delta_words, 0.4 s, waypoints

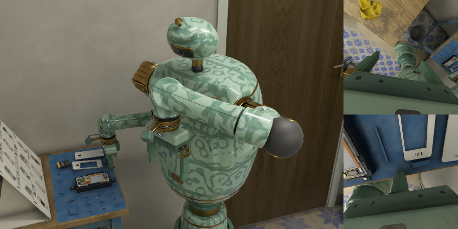R -277 1060 1588, 0 100 0, -32 0 95, 0. L -15 638 952, 0 100 0, -69 0 72, 110. Base. Camera 1074, 0 45 89, 100 1 0

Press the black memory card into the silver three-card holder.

R right 22 away 8 open 19 L right 0 B500500500
